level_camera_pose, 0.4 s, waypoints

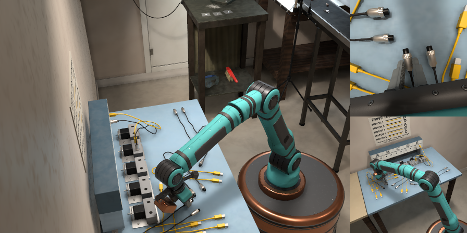R -6 1251 1110, 27 94 20, 61 -1 -80, 16. Base. Camera 1283, -2 59 81, 100 4 0
R498813528527594520561499420016 B500500500

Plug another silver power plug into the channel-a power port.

R491801526513598512589494454000
